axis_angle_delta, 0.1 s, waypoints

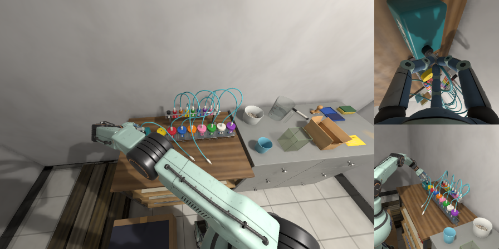R 566 434 917, 57 -42 -70, 58 -40 71, 6, tips 0 -14 146, 9 4 145, -9 4 145. Base. Head -6 50. Camera 46 201 1552, 64 -7 -77, -11 -99 0

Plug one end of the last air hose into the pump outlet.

position: -0.1 0.0 -1.5; rotation: 0.26 0.97 0.02 0.5; gripper: 0.0; thumb: 0.0 -0.1 0.0; index: -1.2 -0.4 -0.6; middle: 1.2 -0.4 -0.6
base: 0.0 0.0 0.0
head: -0.7 -0.1
